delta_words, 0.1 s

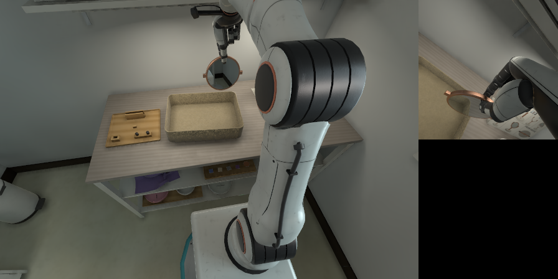R 59 380 718, 12 99 -3, -11 5 99, 0, tips 21 50 176, 24 77 178, 9 64 89, -15 61 79, -31 59 72. Base. Camera 1526, 0 80 60, 100 0 0

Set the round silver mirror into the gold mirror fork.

R right 0t502520493i504478491m500499500r500500500l501500501 B500500500
